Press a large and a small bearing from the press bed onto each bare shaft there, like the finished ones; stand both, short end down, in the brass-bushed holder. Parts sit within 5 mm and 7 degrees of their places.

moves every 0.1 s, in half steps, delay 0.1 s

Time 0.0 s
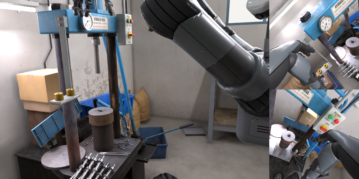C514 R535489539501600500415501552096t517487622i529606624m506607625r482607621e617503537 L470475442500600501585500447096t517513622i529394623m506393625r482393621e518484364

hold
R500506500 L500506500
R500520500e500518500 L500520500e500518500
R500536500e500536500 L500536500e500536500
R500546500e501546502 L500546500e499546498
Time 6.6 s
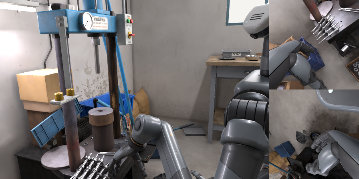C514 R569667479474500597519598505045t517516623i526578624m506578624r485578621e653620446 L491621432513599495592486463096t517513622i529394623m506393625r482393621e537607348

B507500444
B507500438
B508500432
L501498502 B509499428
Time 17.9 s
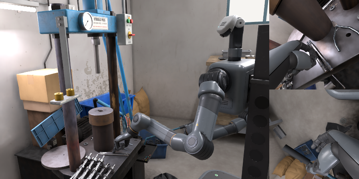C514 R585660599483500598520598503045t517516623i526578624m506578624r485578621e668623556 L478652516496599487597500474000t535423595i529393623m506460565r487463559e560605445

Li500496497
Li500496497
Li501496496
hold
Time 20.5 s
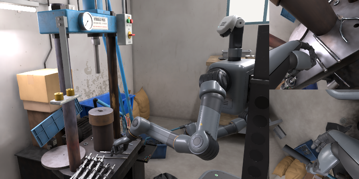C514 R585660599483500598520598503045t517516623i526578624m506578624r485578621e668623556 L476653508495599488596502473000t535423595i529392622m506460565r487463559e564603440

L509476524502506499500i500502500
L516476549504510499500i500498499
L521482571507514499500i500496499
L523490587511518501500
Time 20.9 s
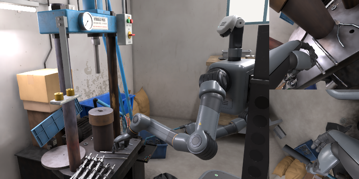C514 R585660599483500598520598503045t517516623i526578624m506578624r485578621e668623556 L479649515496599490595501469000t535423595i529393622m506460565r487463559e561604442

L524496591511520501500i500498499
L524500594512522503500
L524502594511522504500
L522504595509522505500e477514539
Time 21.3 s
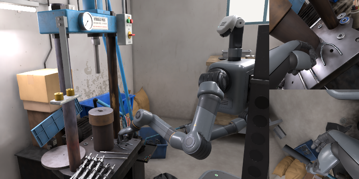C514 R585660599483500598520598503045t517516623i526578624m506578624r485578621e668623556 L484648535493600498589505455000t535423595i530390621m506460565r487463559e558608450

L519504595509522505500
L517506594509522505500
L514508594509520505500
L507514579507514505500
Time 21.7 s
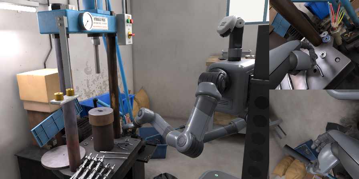C514 R585660599483500598520598503045t517516623i526578624m506578624r485578621e668623556 L487649554490599505581511443000t535423595i530390620m506460565r487463559e554610457

L505520560505510503500
L503520536504506502500
L501514514
L501508504
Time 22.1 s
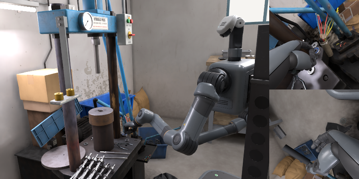C514 R585660599483500599520598503045t517516623i526578624m506578624r485578621e668623556 L488653567488599509576515437000t535423595i530390620m506460565r487463559e551613466

L500504500
hold
hold
hold
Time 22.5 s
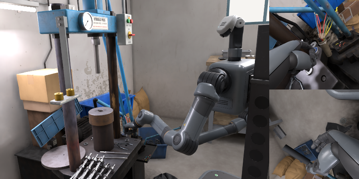C514 R585660599483500598520598503045t517516623i526578624m506578624r485578621e668623556 L488654568488599510576516437000t535423595i530390620m506460565r487463559e552613467

L497504502
L494508505
L492510506
L489512506
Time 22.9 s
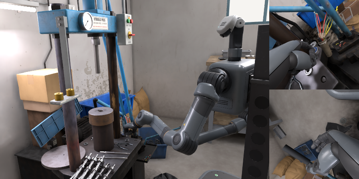C514 R585660599483500598520598503045t517516623i526578624m506578624r485578621e668623556 L487655569488599510576516437000t535423595i530390620m506460565r487463559e552613467

L493512503
hold
L501506494500500500500
L504506489i500502501
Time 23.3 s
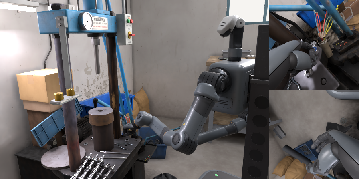C514 R585660599483500598520598503045t517516623i526578624m506578624r485578621e668623556 L486656569487599511576517437000t535423595i530388620m506460565r487463559e551613468

L505504478
L506504469i500504502
L503504472
L500504477i499505502
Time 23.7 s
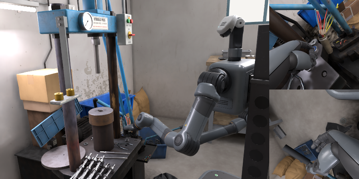C514 R585660599483500599520598503045t517516623i526578624m506578624r485578621e668623556 L487657565487599511576517437000t535423595i530387620m506460565r487463559e553613465

L499504486
hold
Li499506502
hold
Li499506502
L500500500500500500500
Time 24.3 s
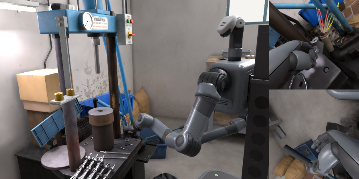C514 R585660599483500598520598503045t517516623i526578624m506578624r485578621e668623556 L486656563487598511576517437000t535423595i530389620m506460565r487463559e554613462

L500498500i499506502
L500494497498500497500
L500482497
L499468498i500502501
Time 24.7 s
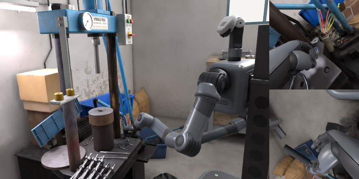C514 R585660599483500598520598503045t517516623i526578624m506578624r485578621e668623556 L486655562488599511576516437000t535423595i529394622m506460565r487463559e553612462

L500466500i500497499
L500474500i500496499
L500484500
Li500498499
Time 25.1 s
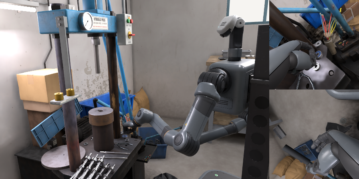C514 R585660599483500598520598503045t517516623i526578624m506578624r485578621e668623556 L487649562488599511576516437000t535423595i529391621m506460565r487463559e552611461

hold
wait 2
Lt500504505
Lt498521519i500501501m500499503r500500501
Lt491554531i499503503m500499505r500499503
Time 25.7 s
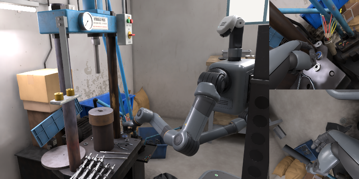C514 R585660599483500598520598503045t517516623i526578624m506578624r485578621e668623556 L487649562488599511576516437000t535428601i529390621m506460565r487463559e551611461

Lt487571525i500505503m500497508r500499504
Lt486563511i500504502m500498507r500499504
Lt489544498m500498505r500498504
Lt493524495m500499503r500498504
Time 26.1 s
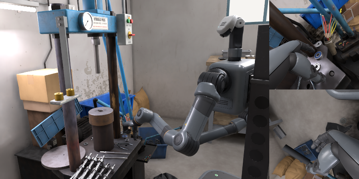C514 R585660599483500598520598503045t517516623i526578624m506578624r485578621e668623556 L487649562488599511576516437058t520500625i529395623m506457574r487461564e551611461

hold
hold
R498500507 L498498501500492500500t499492501i499508501
R497500515 L498498501502480496500t500486502i499514502
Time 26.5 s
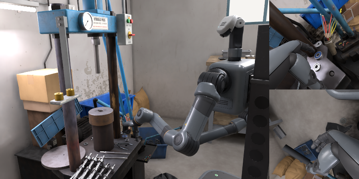C514 R585660599483500598520598503045t517516623i526578624m506578624r485578621e668623556 L487649562488599510576516437070t517512622i529395623m506456575r487460567e551611461

R495500529e496504527 L497498502505466493500t500484497i498516498
R494500541e495506545 L495498504505454491500t500486492i499513493
R492502547e494506553 L494500505507448489500t500488486i499512487
R493502549e491504553 L491502507507444489500t500489492i499509494
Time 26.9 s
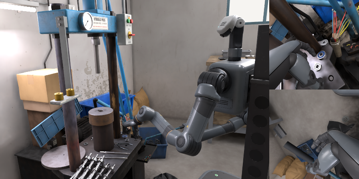C514 R583661607483500598520598503045t517516623i526578624m506578624r485578621e667624565 L486649563491599512593512466038t517491616i527417618m506456575r487460567e557617471

R493502546e494502543 L489504509504442489500t501486499i499514498m500500498r500500498
R494502543t500503500i500498500m500497500r500497500e493502536 L489506512504444489500t500498496i500502495m500499500r500500499
R495502532t500508500i499492500m500492500r501491500e494500528 L487506516502444490500t501496499i500504498m500500499
R496500521t500512500i499489500m500488500r501488500 L485504517502442490500t501487495i499512495m500500498r500500498
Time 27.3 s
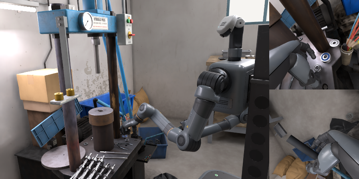C514 R581661616483500598520598503040t517519623i526575624m506575624r485575621e665624573 L483650565494599512600504509025t517482611i526425612m506456574r487460566e560620486

Rt500511500i499489500m500489500r501489500 L485504520504442492500t500503498i500497498m500500501r500500501e481490572
R500500503t501503500i500498500m500499500r500496500 L486504524502442493500t500496499i500504497m500500499r500500499e463480563
Rt502516496i499491498m500496499r500497500 L484502525501442494500t499510498i501490498m500500502r500500502e456472563
Rt500501500i500498500m500498500 L483500527502444496500e458466567
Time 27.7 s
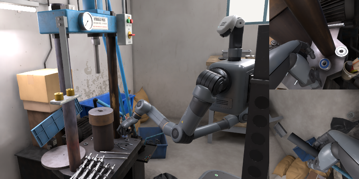C514 R581661617483500598520598503023t517528623i525567624m506567624r486565621e665624573 L480651569495599512589499546020t518479609i526428610m506456574r487460565e556618498

Rt500507498i500495499m500496499 L484504525503450498500e465466562
Rt502518493i499489496m500492497 L486508521502460499500e478472556
Rt500499501i500500501m500499500 L491510515500476500500t500501500e490482539
Rt501509498i500495499m500497500r500496500 L496510508500488500500
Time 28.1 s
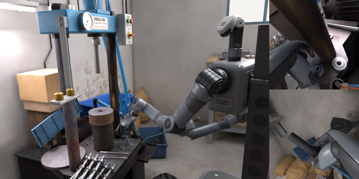C514 R581661617482500598520598503002t518540620i524557622m506561623r486564621e665624573 L477652574492599511568497573029t517485608i527422609m506456575r487460567e548611511

Rt499489504i501508503m500504502r500500499 L498508501
Rt499489503i500505501r500501500
Rt499487503
Rt499495501
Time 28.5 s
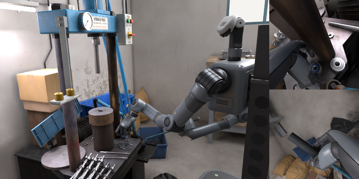C514 R581661617483500598520598503018t517529624i525564624m506563624r486564621e665624573 L477653575492599511566497575029t517485608i527422609m506456575r487460567e548610513

Rt500501499
Rt500503499
hold
L500506497
L502514496
L503520495
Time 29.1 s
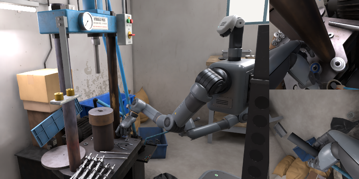C514 R581661617483500598520598503018t517530623i525564624m506564624r486564621e665624573 L477654574492599511566497575029t517485608i527422609m506456575r487460567e548610513

L505524493
L503520495
L502512499t500497500i500503500
Lt500495500i499505500
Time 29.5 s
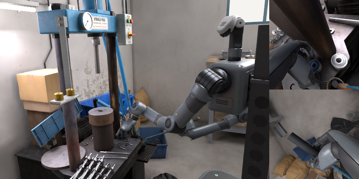C514 R581661617483500598520598503018t517530623i525564624m506564624r486564621e665624573 L478659573492599511566497575029t517485608i527423609m506456575r487460567e549611512

hold
Lt500496500i499505500
Lt500497500i499505500
L500500500i499505500
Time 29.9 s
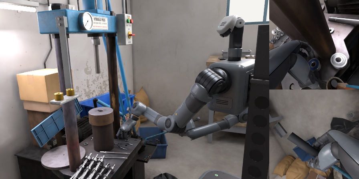C514 R581661617483500598520598503018t517530623i525564624m506564624r486564621e665624573 L478659573492599511566497575021t517480608i526428609m506456575r487460567e549611512

Lt500499500i500501500
Li500502499m500500499r500500499
Lt501496499i500505498m500500497r500500497
Lt501494498i500507497
Lm500500497r500500497
L500496500t501492498i500508498m500500497r500500497
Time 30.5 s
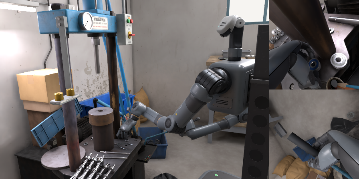C514 R581661617483500598520598503018t517530623i525564624m506564624r486564621e665624573 L478659573492599511566497575018t517479608i526431608m506456572r487460564e549611512

L500490500m500500497r500500497
L502480496501504502500m500500497r500500497
L502472493505508503500m500500497r500500497
L506468485512518508500
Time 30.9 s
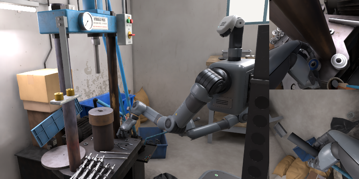C514 R581661617483500598520598503018t517530623i525564624m506564624r486564621e665624573 L478657573492599512567497574018t517478608i526431609m506456569r487460561e549611511

L508468475517528515500i499508497m500500497r500499497
L515468468521538519500
L517464463522546521500m500500497
L520458461523548522500m500499498r500499499e523510369
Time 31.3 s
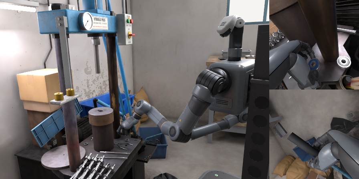C514 R581661617483500598520598503018t517530623i525564624m506564624r486564621e665624573 L480649568485595527583498555018t517478608i526431609m506456565r487459557e555618489

L519452459525550521500
L518446455522552521500
L518440452517552522500
L519434447512552521500
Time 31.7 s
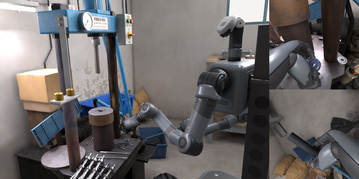C514 R581661617483500598520598503018t517530623i525564624m506564624r486564621e665624573 L483639561483587546597505525018t517478608i526431609m506455564r487458557e559617467

L516430446506550521500e500432382
L505420452501542517500e480420401
L491414463497534515500e463414425
L474408474492528512500e443408448
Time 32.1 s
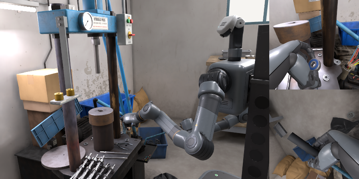C514 R581661617483500598520598503018t517530623i525564624m506564624r486564621e665624573 L487621549490583555597521486018t517478608i526431609m506455564r487458557e557598439

L459408484486524508500
L446410490485520507500
L435418493483518504500
L423430493478518502500
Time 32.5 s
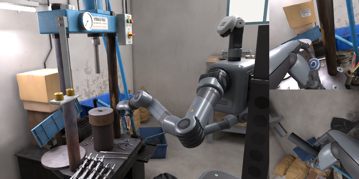C514 R581661617483500598520598503018t517530623i525564624m506564624r486564621e665624573 L479604546493587549592525469018t517478608i526431609m506455564r487458557e546583434

L414444495476516499500
L404460495475514497500
L397476493475512494500
L396488491474510493500
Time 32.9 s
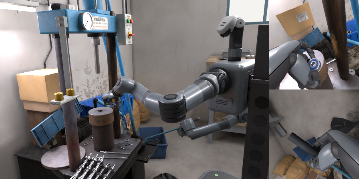C514 R581661617483500598520598503018t517530623i525564624m506564624r486564621e665624573 L461592544499594534587518454018t517478608i526431609m506455564r487458557e531560439

L401500495473510491500
L415510499477510490500
L430516499481508492500
L454518501488506497500
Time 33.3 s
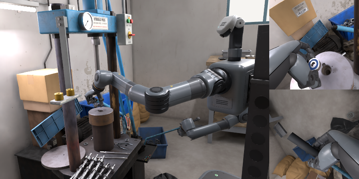C514 R581661617483501598520598503018t517530623i525564624m506564624r486564621e665624573 L439591541509599515583501444018t517478608i526431609m506455564r487458557e517560460

L476514502492504499500
L490510500
hold
hold
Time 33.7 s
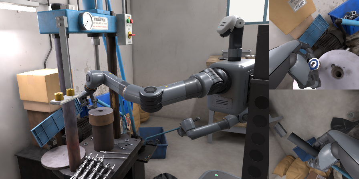C514 R581661617483500598520598503018t517530623i525564624m506564624r486564621e665624573 L433594541511599509581497442018t517478608i526431609m506455564r487458557e515561464

hold
L506506501
L510514500
L510518500
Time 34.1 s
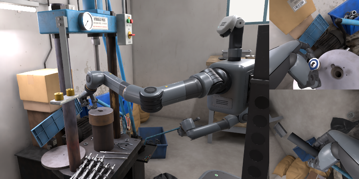C514 R581661617483500598520598503018t517530623i525564624m506564624r486564621e665624573 L434595541510599509582497442018t517478608i526431609m506455564r487458557e516562463

L507520499
L503514500
L501508502t501495499i499507497r500499500
L502504499t501498500i500502499r500499500
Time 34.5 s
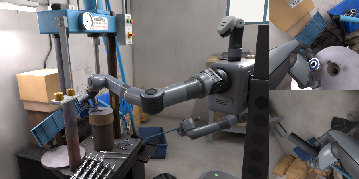C514 R581661617483500598520598503018t517530623i525564624m506564624r486564621e665624573 L435598541510599509582497442018t517478608i526431609m506455564r487458557e516563462

L502502499t500501500i500499500r500501500
Li500499500r500501500
Lt500502500i500498500
Lt500503500i500498500
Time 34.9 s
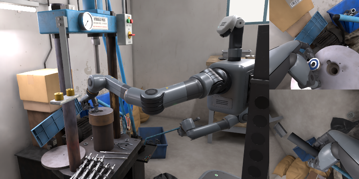C514 R581661617483500598520598503018t517530623i525564624m506564624r486564621e665624573 L435599541510599509582497442020t517479608i526429610m506455564r487458557e516563462

Lt500506501i501495500m500500502r500500502
Lt500504500m500501505r500501505
Lm500502507r500501505
Li500499499m500501507r500501506
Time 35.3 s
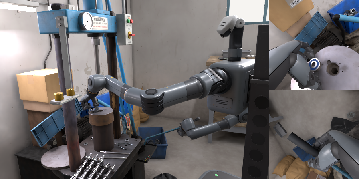C514 R581661617483500598520598503018t517530623i525564624m506564624r486564621e665624573 L435599541510599509582497442027t517484608i527424610m506456567r487459560e516563462

Lt501499499m500500506r500501505
hold
Lr500500503
Lm500500501
